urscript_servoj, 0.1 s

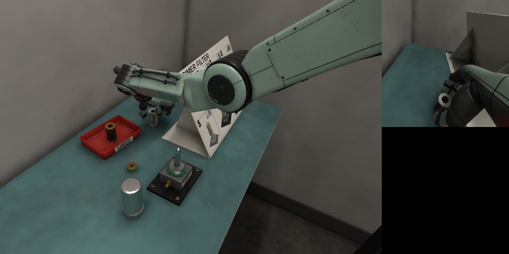R joints 26 38 36 -42 -73 122, 609 -407 51, 23 -18 -96, -63 -78 0, 50, tips 20 22 149, 31 91 150, 8 90 150, -14 48 79. Torso joints 825. Camera 326 337 636, 14 -77 -63, -96 -25 9
servoj([0.4451, 0.6667, 0.6281, -0.7313, -1.2776, 2.1231])
rq_move(144)
set_thumb([0.020, 0.022, 0.149])
set_index([0.031, 0.091, 0.150])
set_middle([0.008, 0.090, 0.150])
set_ring([-0.014, 0.048, 0.079])
set_torso([0.825])

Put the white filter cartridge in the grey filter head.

servoj([0.4454, 0.6675, 0.6250, -0.7312, -1.2757, 2.1250])
set_thumb([0.020, 0.021, 0.149])
set_index([0.031, 0.090, 0.150])
